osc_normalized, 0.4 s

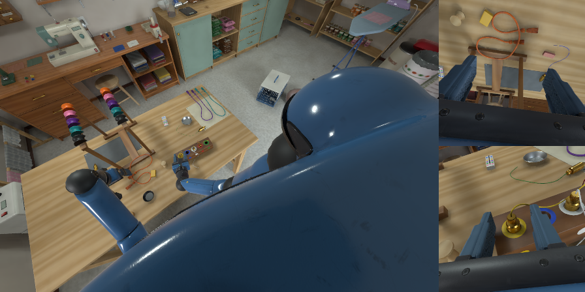R 546 -62 81, 89 -31 -34, -33 -94 1, 50. L 496 230 283, 34 0 -94, 0 100 0, 94. Camera 83 -38 937, 38 -28 -88, -59 -81 0

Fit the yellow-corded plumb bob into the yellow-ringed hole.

[-0.250, 0.075, 0.252, 0.007, 0.014, 0.000, -0.07, 0.000, 0.000, 0.000, 0.000, 0.000, 0.000, -1.00]
